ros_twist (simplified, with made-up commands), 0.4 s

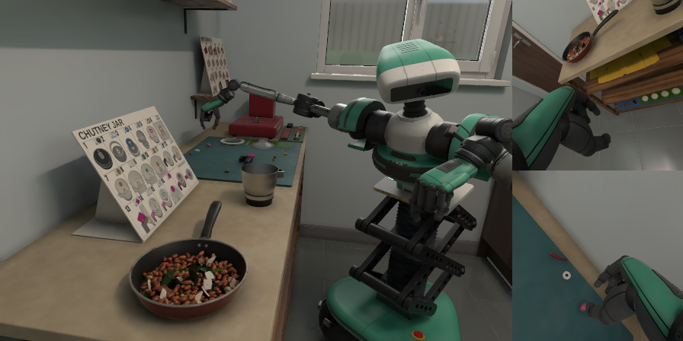R 425 -803 915, -1 -11 -99, 85 -52 5, 17, tips 15 25 124, 15 70 126, 6 43 74, -9 40 66, -21 39 59. L 475 272 912, 0 -1 -100, -90 43 0, 22, tips 15 -21 124, 15 -73 126, 6 -43 74, -10 -40 66, -21 -39 59. Base. Camera 1206 612 1244, -57 -76 -32, -81 59 3

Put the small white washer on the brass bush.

right_twist: {linear: {x: 0.000, y: 0.000, z: 0.000}, angular: {x: 0.00, y: 0.00, z: 0.00}}
right_gripper: {position: 0.065}
right_thumb: {thumb_x: -0.001, thumb_y: -0.086, thumb_z: -0.001}
right_index: {index_x: 0.001, index_y: 0.087, index_z: -0.004}
right_middle: {middle_x: 0.000, middle_y: 0.000, middle_z: 0.000}
right_ring: {ring_x: 0.000, ring_y: 0.000, ring_z: 0.000}
right_little: {little_x: 0.000, little_y: 0.000, little_z: 0.000}
left_twist: {linear: {x: 0.000, y: 0.000, z: 0.000}, angular: {x: 0.00, y: 0.00, z: 0.00}}
left_gripper: {position: 0.022}
left_thumb: {thumb_x: 0.000, thumb_y: 0.000, thumb_z: 0.000}
left_index: {index_x: 0.000, index_y: 0.000, index_z: 0.000}
left_middle: {middle_x: 0.000, middle_y: 0.000, middle_z: 0.000}
left_ring: {ring_x: 0.000, ring_y: 0.000, ring_z: 0.000}
left_little: {little_x: 0.000, little_y: 0.000, little_z: 0.000}
cmd_vel: {linear: {x: 0.000, y: 0.000}, angular: {z: 0.000}}
